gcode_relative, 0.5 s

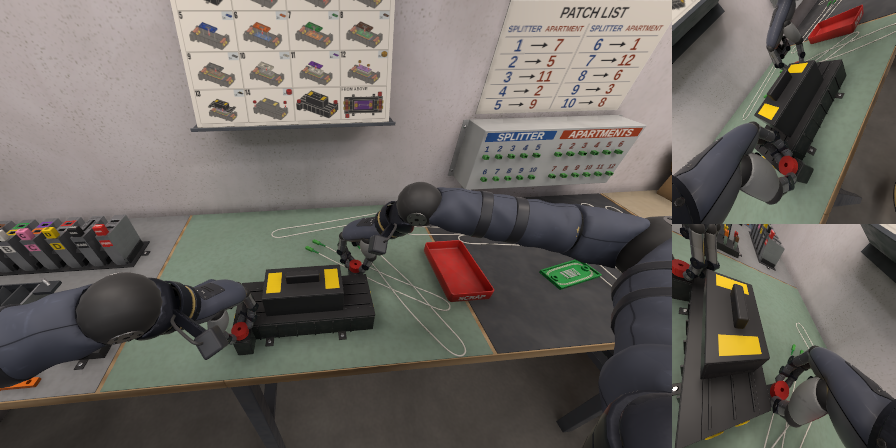R 509 -218 70, 0 -1 -100, 83 55 0, 19, tips 17 30 124, 23 64 125, 6 64 125, -10 40 60, -21 39 55. L 437 42 69, 0 0 -100, -70 71 1, 19, tips 15 -30 123, 23 -65 125, 6 -64 125, -10 -40 60, -21 -40 54. Base. Head -20 39. Camera 131 -30 520, 73 -27 -63, -35 -94 0

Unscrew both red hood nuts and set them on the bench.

T1 G91 G1 X0.8 Y-0.6 Z-0.6 A-0.2 B0.4 C47.0 S3.7
T1 M100 (thumb) -1.0 0.1 0.1
T1 M100 (ring) 0.1 1.2 -2.2
T1 M100 (little) -0.5 1.5 -2.0
T2 G91 G1 X0.1 Y-1.5 Z0.0 A0.1 B-0.1 C47.2 S4.3
T2 M100 (index) 0.2 1.0 -0.5
T2 M100 (ring) 0.2 -0.9 -2.9
T2 M100 (little) -0.5 -1.4 -2.3
